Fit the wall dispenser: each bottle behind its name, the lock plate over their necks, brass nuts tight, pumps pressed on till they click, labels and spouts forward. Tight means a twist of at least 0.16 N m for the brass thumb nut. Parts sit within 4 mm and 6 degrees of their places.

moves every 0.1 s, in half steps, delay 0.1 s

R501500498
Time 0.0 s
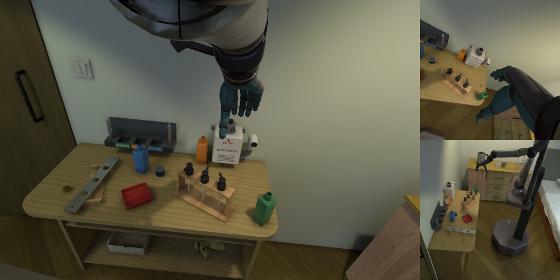C534 R516558359500600500535500594096t515488623i521606624m504606625r487607622l472604602e491488247

B502503500
B506510500
B512519500
R497500503 B518529500
B524538499
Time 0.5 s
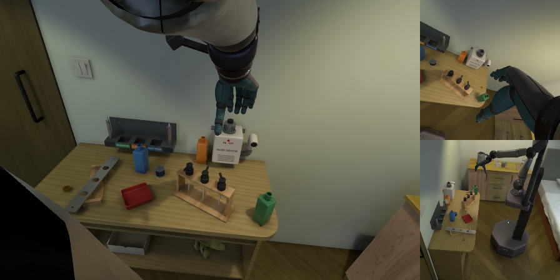C534 R510558367500600500535500594096t515488623i521606624m504606625r487607622l472604602e485488254

B528545499
B532549499
B534553500
R500500500 B535556500
B535556499
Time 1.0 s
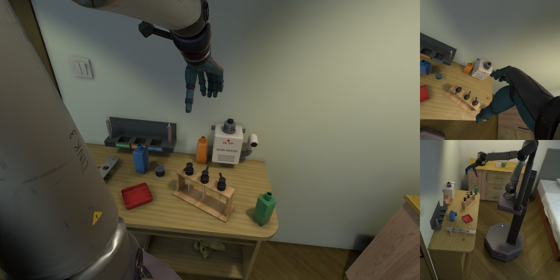C534 R492558391500600500535500594096t515488623i521606624m504606625r487607622l472604602e466488280

B535555499
B533552499
B530547500
B525541500
B521533500
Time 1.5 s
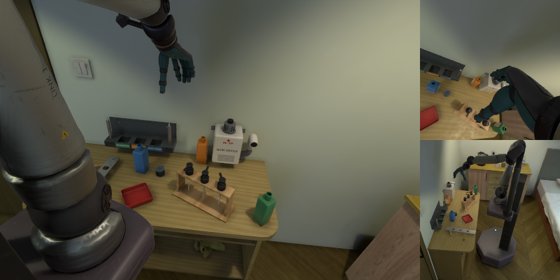C534 R471558419500600500535500594096t515488623i521606624m504606625r487607622l472604602e446488305

B516525499
B510515499
B504506500
hold
hold
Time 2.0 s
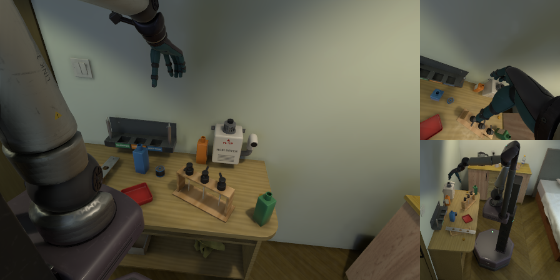C534 R467558423500600500535500594096t515488623i521606624m504606625r487607622l472604602e441488312

hold
hold
hold
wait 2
R501496497
R501488497e500488500
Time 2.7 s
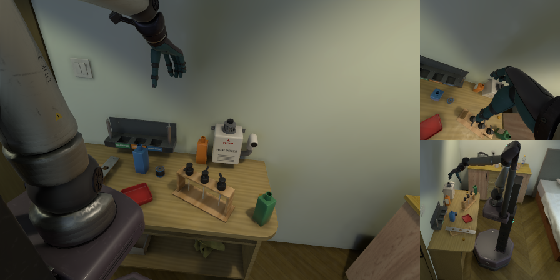C534 R467558424500600500535500594096t515488623i521606624m504606625r487607622l472604602e441488312

R501472497e500474500
R499456498e500458500
R499442498e500450500
R500434500e499446498
R502434499e499446498
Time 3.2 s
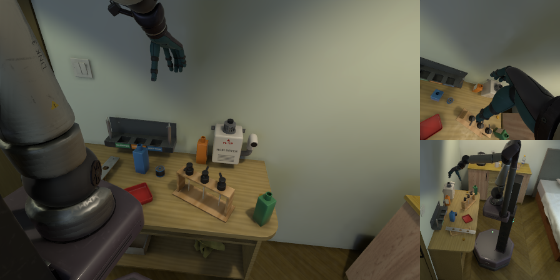C534 R467551424500600500535500594096t515488623i521606624m504606625r487607622l472604602e441480312

R502442499e500446500
R501446497e500446500
R501446497e500446500
R501446497e500446500
R501446497e500446500
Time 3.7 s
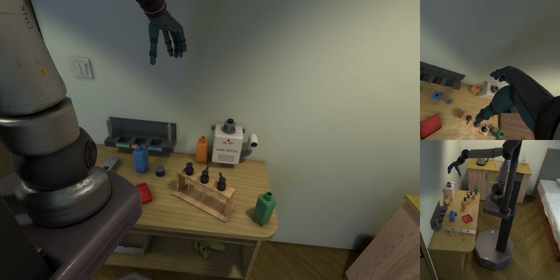C534 R467538424500600500535500594096t515488623i521606624m504606625r487607622l472604602e441469312

R501446497e500446500
R501446497e500446500
R499446498e500446500
R499444498e500446500
R499446498e500446500
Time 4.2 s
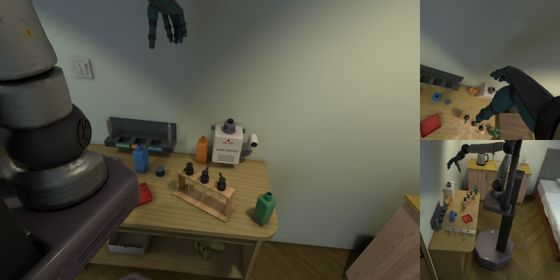C534 R467527424500600500535500594096t515488623i521606624m504606625r487607622l472604602e441459312

R501448497e501446502
R501456497e501444504
R502470499e501456504
hold
hold
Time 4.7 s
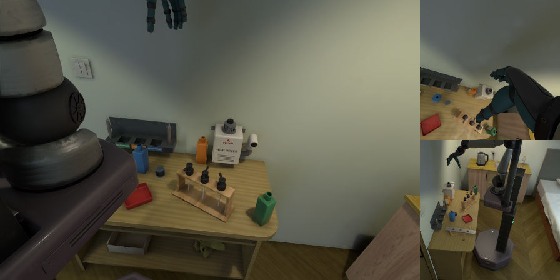C534 R467519424500600500535500594096t515488623i521606624m504606625r487607622l472604602e441449312

hold
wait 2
Ri501500500r500494501l500499500
Ri502500500m501500500r500467498l502482507
Rm502500500r502439474l505451500
Ri502500500m502500500r502445453l507438474
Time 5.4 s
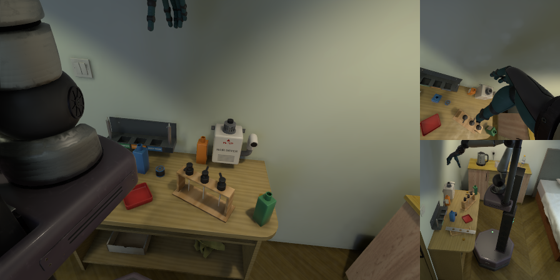C534 R467519424500600500535500594096t515488623i522605624m504606625r487584622l473593607e441449312

Rr504470452l505457454
Rr502495472
Rr500499488l501500481
Rr500500495l501501493
R503496497500504500500t500510501i500486501m500489500
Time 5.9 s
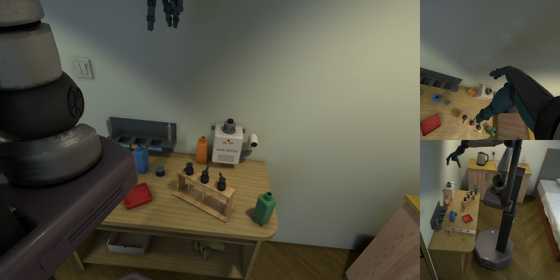C534 R467519424500600500535500594096t515488623i524605624m506606625r490540567l479539561e441449312

R506490494500510500500t500512501i500485501m500488500
R518496490496518501500t500514501i500487500m500488500
R535518483491526505500t500511500i500496500m500489500
R555546475486536509500t500506500i500496500m500495500
R572572467481544512500t500504500m500495500
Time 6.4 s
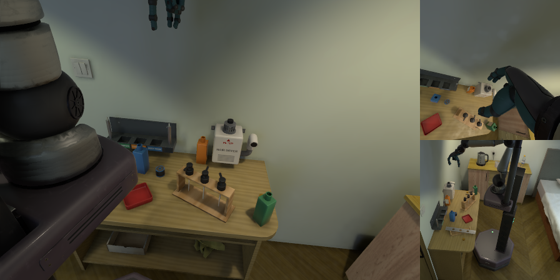C534 R470520422499600497545503589070t515505624i524589625m506590625r490540566l479539560e441449314

R584586461479550515500t500509500i500495500m500497500r500500499l500500499
R591596457478554517500t500501500i500499500m500498500r500501500
R595600454480556517500i500501500r500501500
R597600453482556516500
R594600452488556514500l500500501
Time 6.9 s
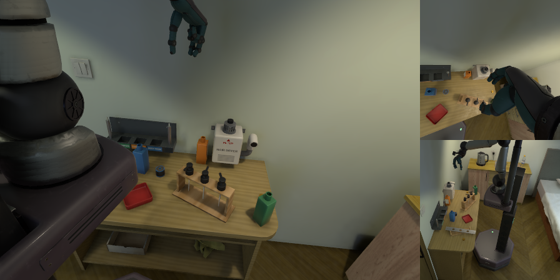C534 R487538414484598486571521567063t515508624i524586625m506586625r490541566l479539559e440448329

R596600452491556513500r500499500
R595602450495556510500
R593602450496556508500
R593602448497556503500
R591600449499556498500
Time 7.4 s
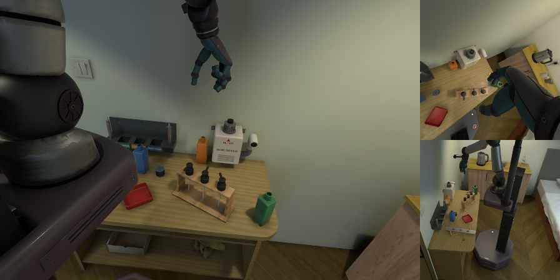C534 R505558405471595489589531534065t515507624i524587625m506586625r490540566l479539560e445452348

R591600449500558494500
R589600449501558491500
R588600448500556487500
R588598448499556484500
R588598448497556478500
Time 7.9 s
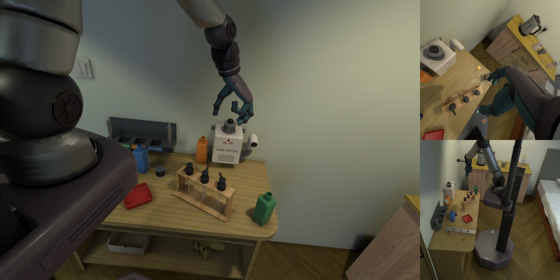C534 R525581395474597501596526493065t515507624i524587625m506586625r490540566l479539560e453462368

R587600450496556474500
R586600453492556469500
R584600455487556466500
R584598455485556465500
R585598457481556464500
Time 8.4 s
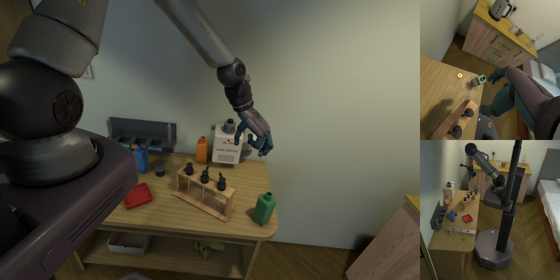C534 R541599387492600503591508458065t515507624i524587625m506586625r490540566l479539560e456487393

R583600458479556465500
R580602461475554466500
R569602466477552472500
R552598473479546479500
R534586481485540486500
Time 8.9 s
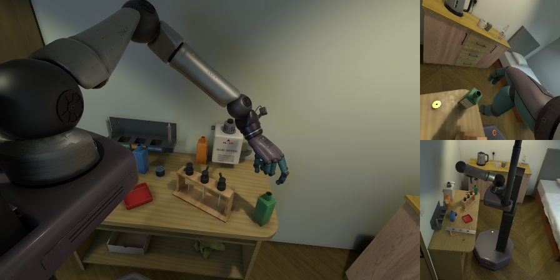C534 R558619379512598486568482429065t515507624i524587625m506586625r490540566l479539560e458528407

R517568488491530490500
R506546494494520495500
hold
R501510497
hold
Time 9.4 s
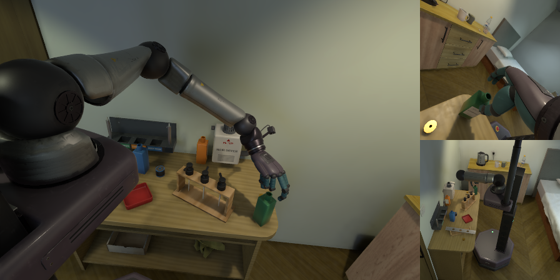C534 R562630377514596478553474420065t515507624i524587625m506586625r490540566l479539560e462541407

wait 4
R499498498
R499498496
hold
hold
hold
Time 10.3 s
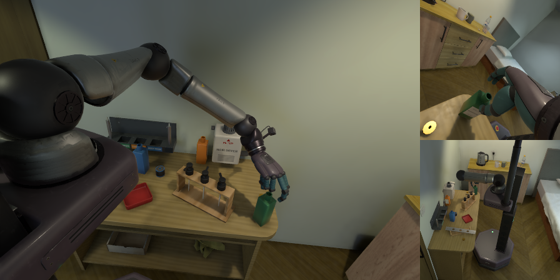C534 R562630377514597478553474420065t515507624i524587625m506586625r490540566l479539560e462541407

R499510503t500503500i500496500m500497500
R497524505t500511500i499495500m500495499r500501499l500500499
R497540505t500503500i500497500m500497500r500501500
R499552503t501516499i499492500m500492499r500500499l500500498
R500558500t500497500i500501500m500501500r500500501l501500500
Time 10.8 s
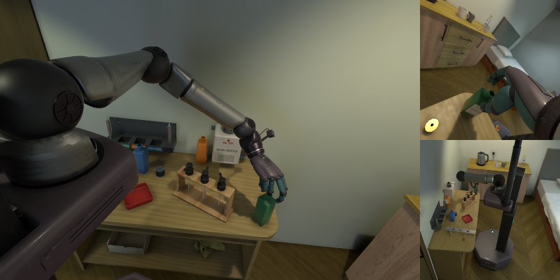C534 R561636378514597478553474420051t515515624i523581626m506581625r490540566l478539559e463545406

R499558498t500495500i500502500
R499552498
R499542498
R499526498
R499512498502500499500
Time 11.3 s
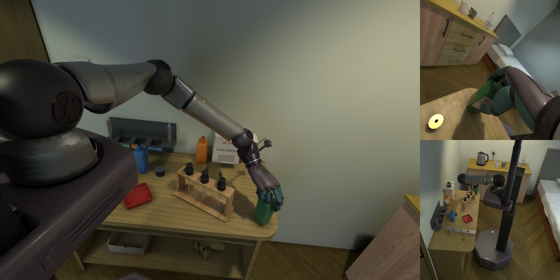C534 R561646377514596478553474420058t515510624i523583626m506583625r490540566l479539559e464552404

hold
hold
hold
Rt500506500i500495500m500495501
hold
Ri500495500m500495500
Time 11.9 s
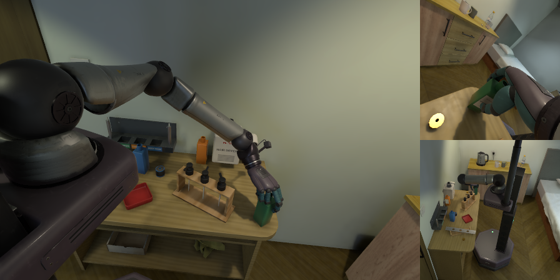C534 R561646378514597478553474419050t515514624i523580626m506580626r490540566l479539559e465552404

Rt500504500i500495500m500494500
Rt500504500i500499500
Rt500499500i500501500m500500499
Rt500506499i500497499m500497498r500500499
Rt501513498i500492499m500494498r500500497l500500498
Rt501519496i499490498m500491498
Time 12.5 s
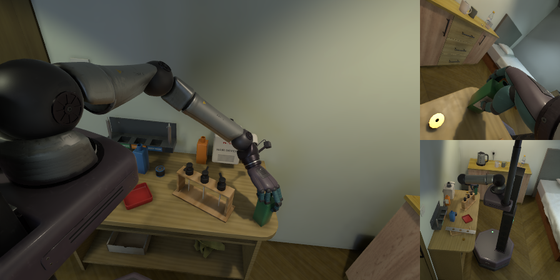C534 R561646378514597478553474419045t515517624i524577625m506577625r490541565l479539559e464552404

Ri499491499r500500497l500500497
R499492498t501519496i499490498m500490498r500500497
R499478498i499490499r500500497l501501498
R500456500500498500500r500500497l501501498
R500430500500492500500i499491499r500500497l500501498
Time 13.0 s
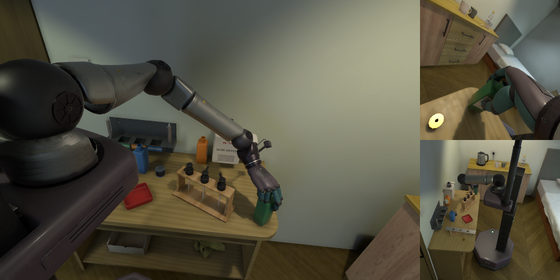C534 R561643378514597479553474419042t515518624i523575625m506575625r490540560l479540555e464550405

R497402499500482500500
R496378499500472500500r500501497l500500498
R490366501500462500500
R481364506500456500500l500501498
R468372512498452501500
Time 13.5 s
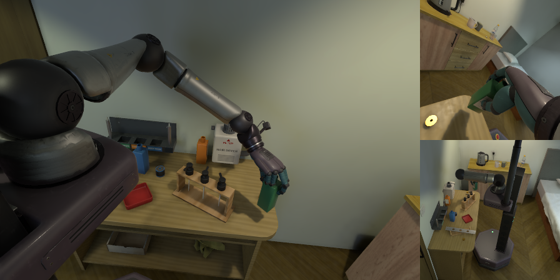C534 R560618379519597483570475434042t515518624i523575625m506575625r491541557l478541552e455531408

R454382520499450498500r499501499
R439398527499450498500
R425414536500450500500
R411434544500450500500
R399450552500450500500
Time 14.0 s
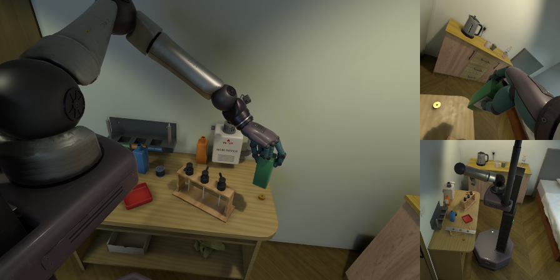C534 R547600386524597490589474462042t515518624i523575625m506575625r490542556l478542551e438509406

R387468560500450500500
R380482564500452500500
R374492566500454500500
R374498566500456500500
R372500567500456500500
